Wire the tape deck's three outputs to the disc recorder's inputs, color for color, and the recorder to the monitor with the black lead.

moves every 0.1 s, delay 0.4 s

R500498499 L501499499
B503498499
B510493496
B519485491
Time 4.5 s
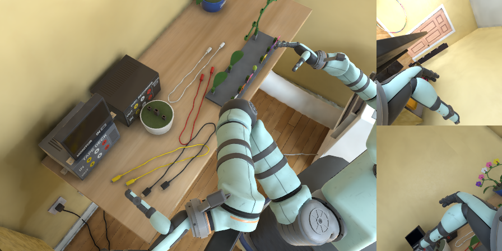C563 R582711423415489448451481585081t513490603i518589604m503590605e689757398 L471630274407483534537474589081t513510603i518411604m503411605e530669343

B529478487
R503502507 B537472484
B543467481
R501500502 B547463479
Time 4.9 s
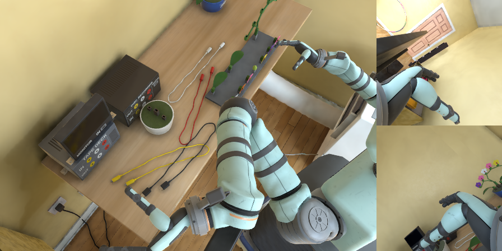C563 R583710425415489449452480585081t513490603i518589604m503590605e689757401 L470630277408483534538473589081t513510603i518411604m503411605e530669346

L501498498 B550461478
B550461478
B548463479
B545465480
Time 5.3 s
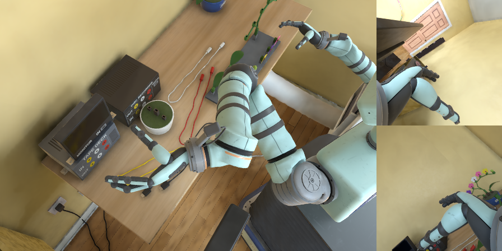C563 R590711451412489454456481588081t513490603i518589604m503590605e694757417 L470630309410483539543474587081t513510603i518411604m503411605e533669370

B540469482
B532475485
B524482489
B515489494
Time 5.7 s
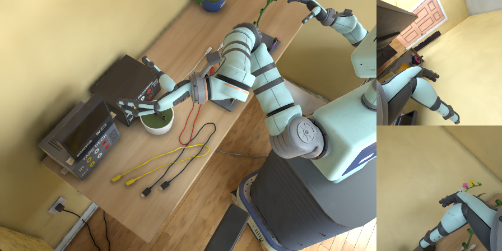C563 R602711480409488460462481591081t513490603i518589604m503590605e704757440 L473630347412483545548474584081t513510603i518411604m503411605e539669403

hold
hold
hold
hold
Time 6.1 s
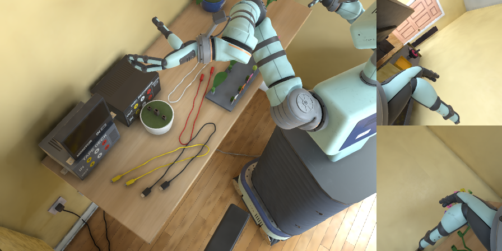C563 R611712498408488463466481592081t513490603i518589604m503590605e711757454 L476629371414483549552474582081t513510603i518411604m503411605e545668426

hold
hold
hold
hold
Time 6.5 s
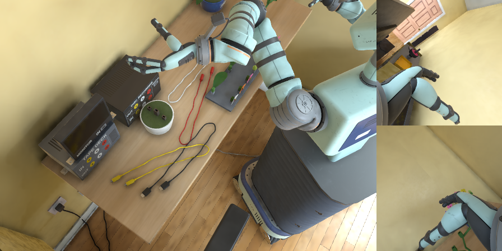C563 R610711497408489463466481592081t513490603i518589604m503590605e711757456 L475630369414483549552474581081t513510603i518411604m503411605e545668428

hold
hold
L500504500499500499500t500497501i500503501m500503500
L500512502498501497500t500492501i500509501m500509500
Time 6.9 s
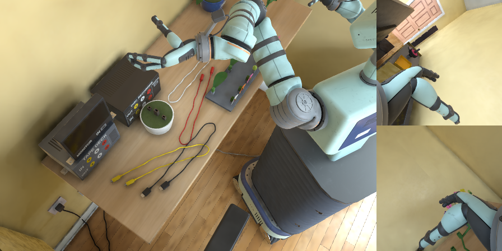C563 R610711498408488463466481592081t513490603i518589604m503590605e711757456 L475630371414483549552474582081t513510603i518411604m503411605e545669428

L501521504496501495500t500488501i500511501m500512500
L501530505495502494500t500488500i500512500m500512500
L500538506494502492500t500489500i500510500m500512500
L500543507492502491500i500505500m500507500
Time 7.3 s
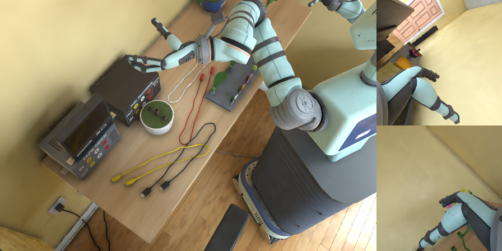C563 R610711498408489463466481592081t513490603i518589604m503590605e711757456 L475631370414484549552474582081t513509604i518413605m503412605e545669428

L500546508492503490500t500489500i500506500m500504500e500529508
L500546508492503490500t500498500i500501500m500502500e501529507
L500546508492503490500t500499500i500501500m500501500e504529507
L500545508492503490500t501487498i500509499m500506499
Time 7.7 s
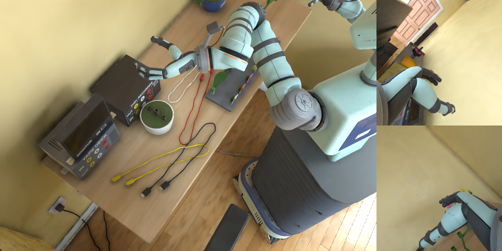C563 R610711498408488463466481592081t513490603i518589604m503590605e711757456 L475647374415497552551476583055t513495605i518427606m503427605e547675431

L500545509491502490500t500499500i500502500m500502500
L500544509491502491500t500493500i500505500m500503500
L500535507493502492500t499506500i500498500m500500501e499541499
L499526505496502494500e472573479
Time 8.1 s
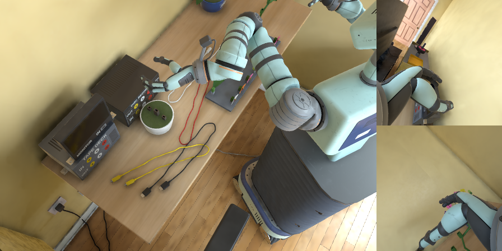C563 R610711498408489463466481592081t513490603i518589604m503590605e711757456 L475668378418516555552479583048t513490605i518430606m504430605e547688434

L498523504496502495500i500498500e452602450
L498527505495502494500t500502500e455600429
L499536506493502493500e474583425
L500543507491503492500e498563441
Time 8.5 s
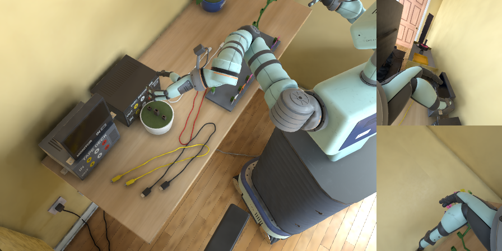C563 R611711498408488463466481592081t513490603i518589604m503590605e711757456 L476686382422532555552483584040t513486604i518434605m504433605e549704435

L501545510491504491500e516545462
L501545512492504491500e525536473
L500545512491503491500e527531475
L499546510491503492500e526527475
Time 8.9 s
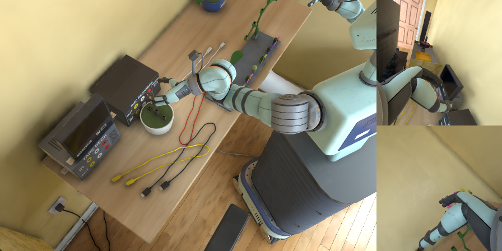C563 R610711498408489463466481592081t513490603i518589604m503590605e711757456 L475702385427545552552487585044t512489604i518433605m504433606e532745409

L499546510491503492500e525524475
L499545510491503492500e522519475
L500545510491503492500e520515476
L500544510491503492500e517512479
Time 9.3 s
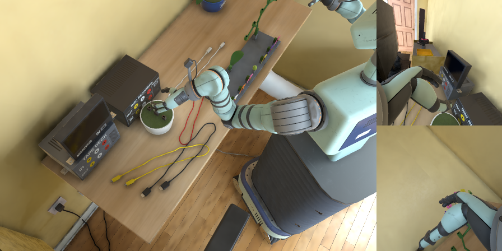C563 R610711498408488463466481592081t513490603i518589604m503590605e711757456 L475723390436561547554492584044t512489604i518433605m504433606e541762394

L499539509492502493500e513508483
L499532507494502494500e509505487
L500522505496502496500e505503492
L501512503498501497500e502502496
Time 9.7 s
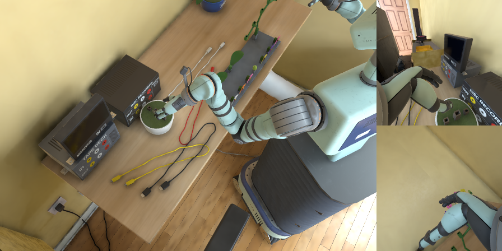C563 R610711498408489463466481592081t513490603i518589604m503590605e711757456 L475745395446574540557497582044t512489604i518433605m504433606e552772382

Le501501499
L500499499
L500499499
hold
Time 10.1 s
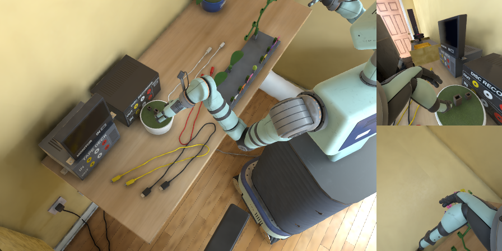C563 R610711498408489463466481592081t513490603i518589604m503590605e711757456 L475758398453581534559500581044t512489604i518433605m504433606e556775376

L499500500t500496500i500504500m500505499
L497503502t500495500i500505500m500506499
L493508505499500500500t500495500i500505500
L490513509t500496500i500504500m500503500
L488515510t500494499i500504499
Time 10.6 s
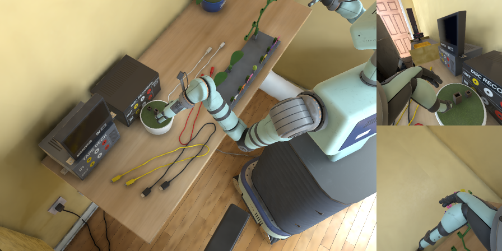C563 R610711498408488463466481592081t513490603i518589604m503590605e711757456 L475759398454582534559499581044t512489604i518433605m504433606e556775376

L490514507t500501500i500501500m500500501
L493510504t500498500i500502500m500501500
L496506503500501501500t501491499i500507499m500504499
L498503501t500501500i501500500m500501500
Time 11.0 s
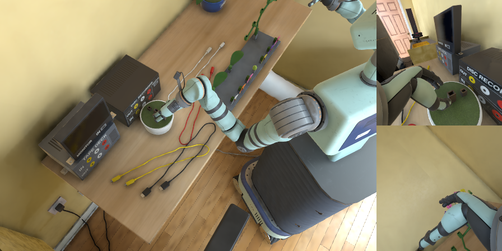C563 R610711498408488463466481592081t513490603i518589604m503590605e711757456 L471764402454582533559500581032t513484604i518438605m504439605e555775375

Lt500501500i500498500
L500499499
Lm500499500
hold
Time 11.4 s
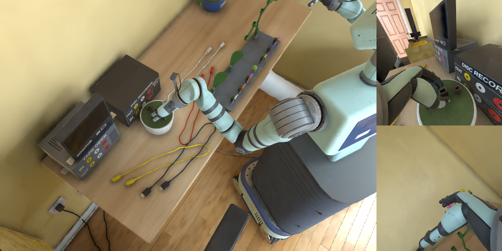C563 R610711498408489463466481592081t513490603i518589604m503590605e711757456 L468768404454582533559501581024t513478604i518443605m504441605e554775373

hold
hold
L501498499
L501497499
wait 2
Lm500501500
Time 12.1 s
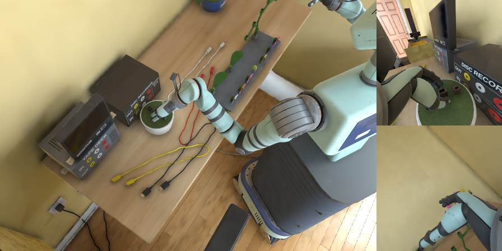C563 R610711498408488463466481592081t513490603i518589604m503590605e711757456 L468769404453582533559501581029t513481604i518440605m504440605e554775373

Lt500496500i500504500m500505500
hold
Li500504500m500505500
Lt500497500i500504500m500505500
Lt500497500i500504500m500505500
Li500504500m500505500
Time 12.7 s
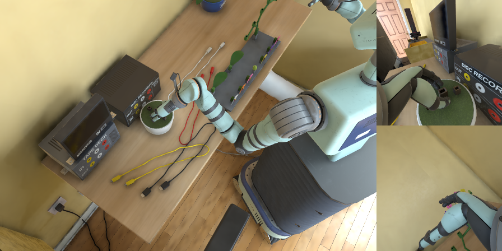C563 R610711498408488463466481592081t513490603i518589604m503590605e711757456 L468768404454582533559501581028t513481604i518440605m504441605e554775373

Lt500497500i500504500m500505500
Lt500497500i500504500m500505500
Lt500501500i500504500m500505500
Li500505500m500506500
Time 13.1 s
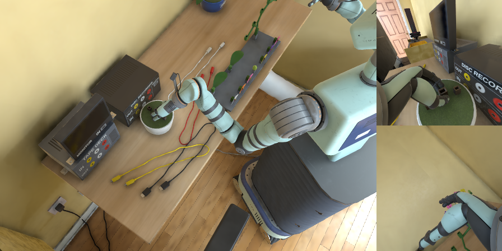C563 R610711498408488463466481592081t513490603i518589604m503590605e711757456 L468768404454582533559501581018t513477604i518445605m504447605e554775373

Li500505500m500500499
Li500505500
Lt500499500m500502499
Lt501484496i499510496m500508498
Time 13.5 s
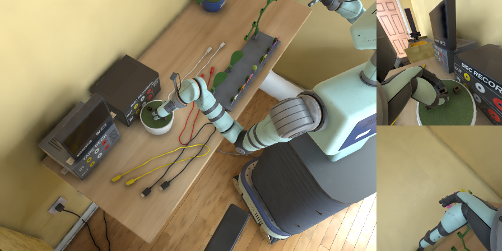C563 R610711498408488463466481592081t513490603i518589604m503590605e711757456 L468768404453582533559501581011t513475604i518450605m504452606e554775373

Lt503472489i499518491m501512495
Lt504465482i498522486m501514492
L501498499
L501496499t504466482i500523487m500515492
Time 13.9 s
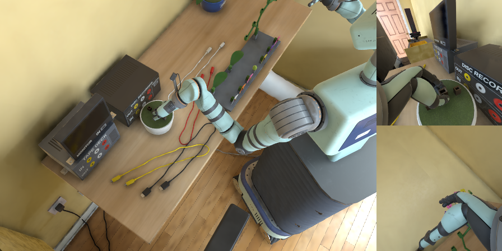C563 R610711498408489463466481592081t513490603i518589604m503590605e711757456 L468768404453582533559501581011t513477604i518453606m504453605e554775373

L502494498i498522488
L502491498i498522488
L503487498
L505484498e497498505
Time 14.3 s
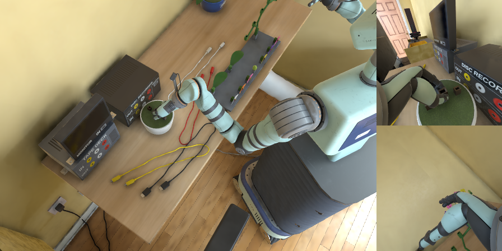C563 R610711498408489463466481592081t513490603i518589604m503590605e711757456 L468768404454582533559501581006t513474604i517455605m503455605e554775373

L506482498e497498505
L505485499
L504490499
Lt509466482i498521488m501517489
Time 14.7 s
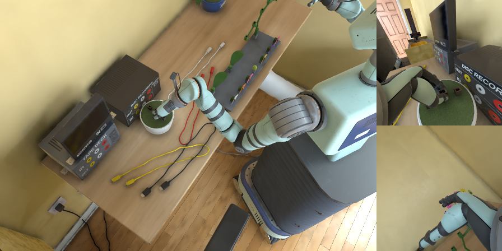C563 R610711498408489463466481592081t513490603i518589604m503590605e711757456 L468767404454582533559501581006t511474604i518455605m503454606e554774374

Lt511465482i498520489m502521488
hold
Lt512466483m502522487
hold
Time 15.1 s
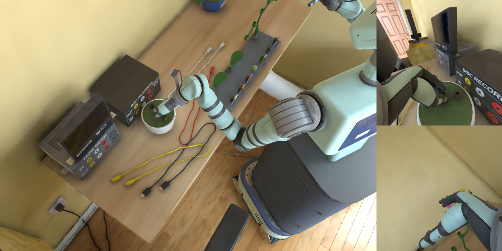C563 R610711498408489463466481592081t513490603i518589604m503590605e711757456 L470763403454582533559501581004t508473603i518459604m503453607e553774376

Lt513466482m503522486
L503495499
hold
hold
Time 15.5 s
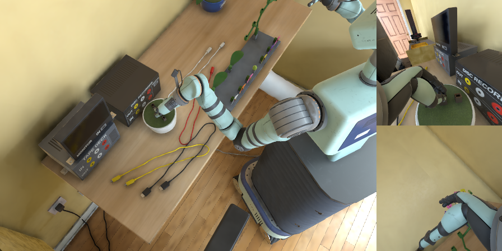C563 R610711498408489463466481592081t513490603i518589604m503590605e711757456 L470763403453582533559501581003t507472603i517460604m502453608e553774376

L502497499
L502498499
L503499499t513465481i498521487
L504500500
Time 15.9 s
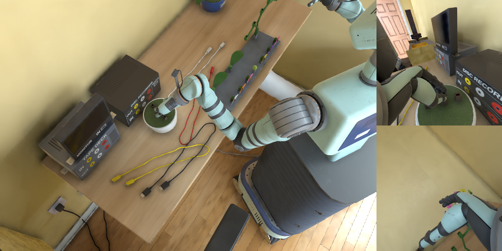C563 R610711498408489463466481592081t513490603i518589604m503590605e711757456 L470762403453582533559501581003t509472604i517460604m502453608e553774376

L506500501
L507499501
L506499501
L505499501
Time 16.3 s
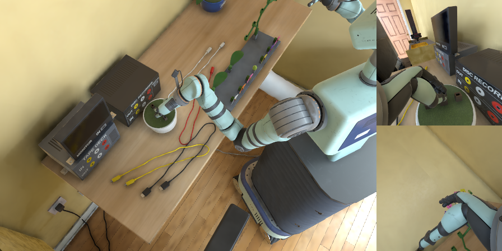C563 R610711498408489463466481592081t513490603i518589604m503590605e711757456 L470764403453582533559501581003t509472604i517460604m502453608e554774375

L504499500
L503499499t514464481i498519488m503522486
L502499499
hold
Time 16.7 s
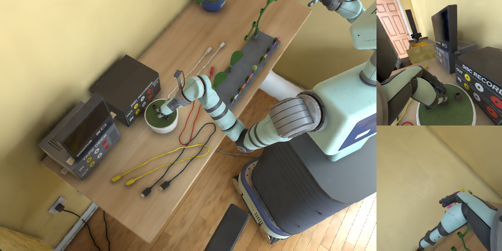C563 R610711498408489463466481592081t513490603i518589604m503590605e711757456 L472765404453582533559501581003t509473604i518460604m502454608e556775375

L501499499501500499500
Lt514462479
L500499499t513465483i498516491m502517489
L500499499t512470487i499509495
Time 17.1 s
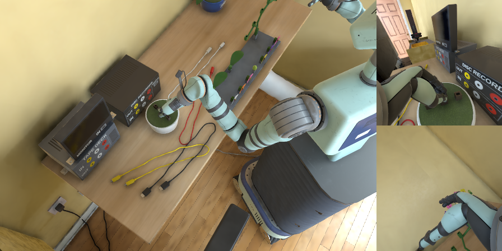C563 R610711498408489463466481592081t513490603i518589604m503590605e711757456 L473765405453582533559501581004t509474604i518461604m503455607e557775374

Lt508487497i499489503m503519478
Lt503516502i498465504m502516465
Lt500532499i497454502m502509459
Lt501530498i497456500m502505463
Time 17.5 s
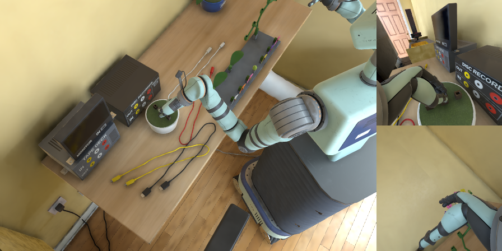C563 R610711498408488463466481592081t513490603i518589604m503590605e711757456 L473766405453582534559501581004t510475605i518461604m503455607e557775374

Lt502520497i497478495
Lt502510498i498490497
Lm500499498
Lm500500499
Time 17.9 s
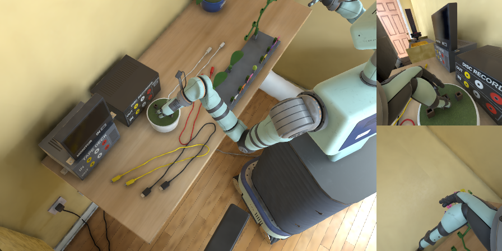C563 R610711498408489463466481592081t513490603i518589604m503590605e711757456 L473766404453582534559501580026t511490606i516434609m505468579e557775374

hold
L501499500500499500500t500496501i500506501
L501500501500498500500t501491500i500511498
L502501502499498499500t500489496i500511495
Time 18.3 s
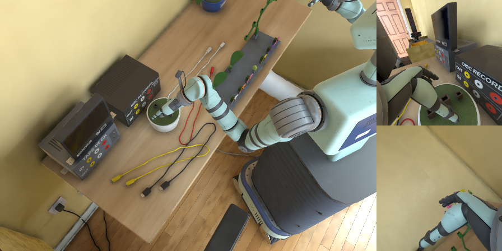C563 R610711498408488463466481592081t513490603i518589604m503590605e711757456 L473766405454582534559500581060t512510603i513412604m505463563e557775375

L502502503499497498500t500487489i500512488
L502502504499496498500t500488487i500511489
L502503503499496499500t500489490i500510492
L502503502500497499500t501489495i501510497
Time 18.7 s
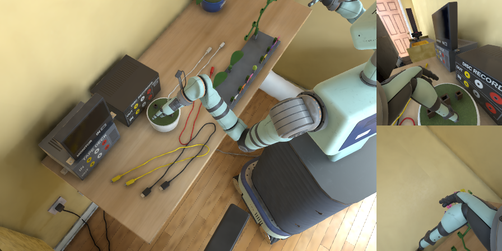C563 R610711498408489463466481592081t513490603i518589604m503590605e711757456 L473766405453582533558500581054t513507604i513417605m505463562e557775375

L501502501t500496500i500502499
L500502500t501491498i502509497m500500498
L500503499t500497499i500502500m499500500
L500503499m500500501
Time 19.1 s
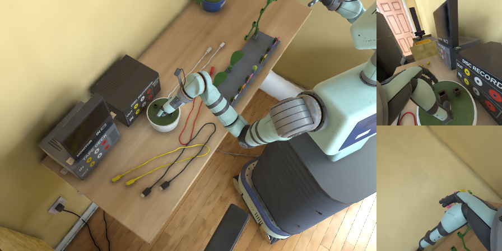C563 R610711498408488463466481592081t513490603i518589604m503590605e711757456 L474768407454584529554500584030t513491592i513433592m505463562e558774379

L500502499m500500501
L499502499t500498499i501505498m500500499
L499502499t501500500i500500499m500500499e497501496
L500502499i500499500m500500501
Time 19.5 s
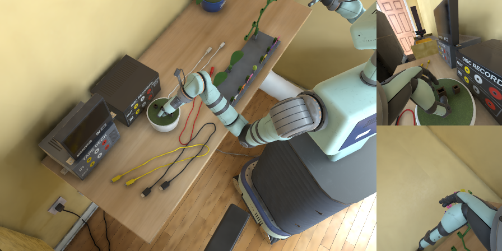C563 R610711498408488463466481592081t513490603i518589604m503590605e711757456 L474770407454584529553500585017t514482590i514441590m505463561e558774379

L500502500t500501501m500500501
L500502500
L500503499
L500502499
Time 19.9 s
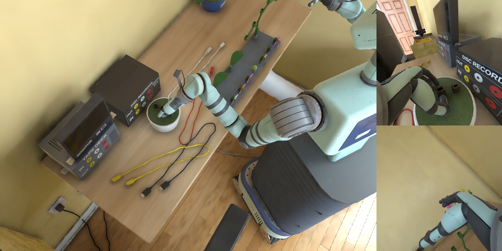C563 R610711498408488463466481592081t513490603i518589604m503590605e711757456 L474771407454584529553500585016t514481590i514442590m505463562e558775378

L500501500
hold
hold
hold
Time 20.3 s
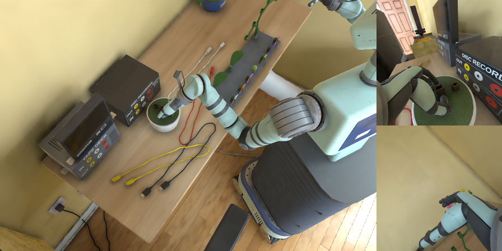C563 R610711498408488463466481592081t513490603i518589604m503590605e711757456 L473773407454584529553500585018t514482591i514439591m505463563e558775377

hold
L500500499
L499500499
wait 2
Lt500498500i500502501
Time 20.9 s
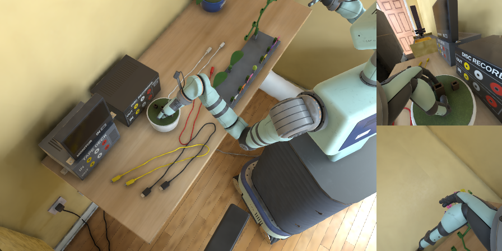C563 R610711498408488463466481592081t513490603i518589604m503590605e711757456 L473774407454584529553500585018t514482591i514439591m505463562e558775377

Lt501495500i501505501
hold
Li501505500
Lt500498500i500506500
Li500506500
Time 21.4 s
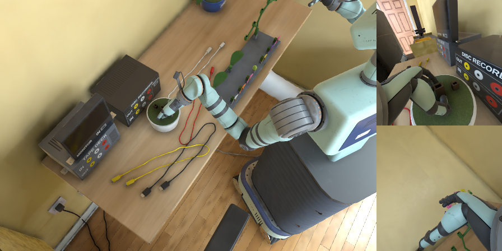C563 R610711498408488463466481592081t513490603i518589604m503590605e711757456 L473774407454584529553500585017t514481591i514440592m505463562e558775377

Lt499503500i500506500
Li501506500
Li501506500
Li501506499
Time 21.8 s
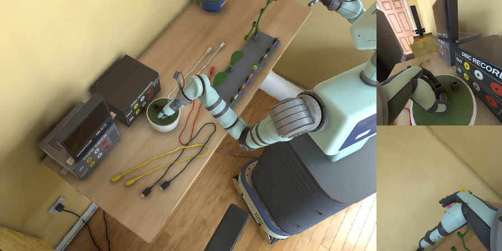C563 R610711498408488463466481592081t513490603i518589604m503590605e711757456 L473774407454584529553500585009t515477591i515447592m505463562e558775377

Lt500498499i500502498
Lt501491497i501507495m500500499
Lt502484494i503513491m500500497
Lt502483492i503515489
